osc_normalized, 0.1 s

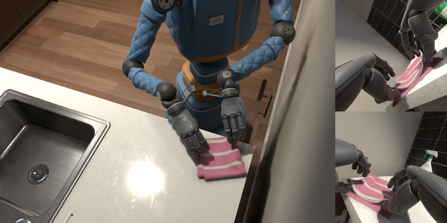R 587 -332 942, 54 29 -79, 84 -21 50, 33, tips 17 22 124, 26 72 124, 6 71 124, -15 72 121. L 607 -230 948, 73 -15 -67, -59 35 -72, 33, tips 17 -22 124, 26 -71 125, 6 -71 125, -15 -71 121. Camera 990 -549 1817, -55 15 -82, 38 92 -8

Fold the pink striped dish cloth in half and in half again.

[-0.048, 0.019, -0.001, 0.020, 0.043, -0.002, 0.30, 0.000, 0.000, 0.000, 0.000, 0.000, 0.000, 0.000, 0.000, 0.000, 0.000, 0.000, 0.000, -0.042, 0.016, 0.003, 0.010, 0.027, -0.001, 0.32, 0.000, 0.000, 0.000, 0.000, 0.000, 0.000, 0.000, 0.000, 0.000, 0.000, 0.000, 0.000]
